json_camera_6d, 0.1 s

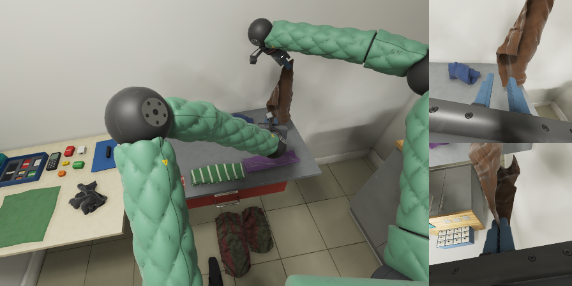R 303 -319 904, 68 33 65, -26 -72 64, 2. L 241 -96 940, 17 -52 84, 98 7 -16, 25. Base. Camera 1645, -7 -65 -75
{"right": {"position": [0.303, -0.319, 0.904], "rotation": [-0.684, 0.608, 0.404, -0.264, -0.721, 0.640], "gripper": 0.002}, "left": {"position": [0.241, -0.096, 0.940], "rotation": [-0.024, -0.853, -0.521, 0.985, 0.069, -0.159], "gripper": 0.025}, "base": [0.000, 0.000, 0.000]}

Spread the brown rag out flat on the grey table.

{"right": {"position": [0.303, -0.318, 0.905], "rotation": [-0.687, 0.599, 0.411, -0.247, -0.725, 0.643], "gripper": 0.000}, "left": {"position": [0.242, -0.096, 0.942], "rotation": [-0.026, -0.854, -0.519, 0.986, 0.063, -0.153], "gripper": 0.025}, "base": [0.000, 0.000, 0.000]}
